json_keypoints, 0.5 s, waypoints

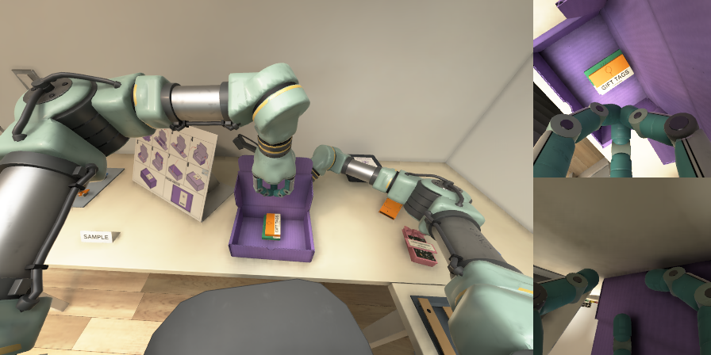R 517 -89 37, -19 74 -65, -97 -5 23, 48, tips 0 -32 147, 28 16 146, -28 16 146. L 424 -68 203, 23 -5 -97, 95 -20 24, 0, tips 0 5 145, 6 -4 146, -6 -5 146. Base. Head -7 40. Camera 111 -12 514, 76 -9 -65, -12 -99 0
{"right": {"points": [539.3, -177.6, 114.2, 550.1, -87.2, 28.9, 483.6, -90.6, 44.4], "thumb": [0.0, -32.3, 146.7], "index": [27.5, 16.2, 146.1], "middle": [-27.9, 16.2, 146.5]}, "left": {"points": [395.6, -62.0, 319.4, 433.2, -69.8, 205.2, 414.2, -65.9, 200.4], "thumb": [0.0, 5.4, 144.9], "index": [6.1, -4.4, 146.2], "middle": [-5.8, -4.6, 146.4]}, "base": [0.0, 0.0, 0.000], "head": [-0.122, 0.700]}

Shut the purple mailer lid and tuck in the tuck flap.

{"right": {"points": [539.5, -177.6, 114.0, 550.5, -87.2, 28.7, 483.5, -90.5, 44.3], "index": [27.8, 16.5, 146.2], "middle": [-28.0, 16.5, 146.1]}, "left": {"points": [412.6, -64.9, 358.9, 477.1, -77.9, 247.3, 382.4, -58.4, 233.0], "thumb": [0.0, 46.8, 146.1], "index": [39.9, -24.8, 147.0], "middle": [-40.7, -24.6, 147.3]}}
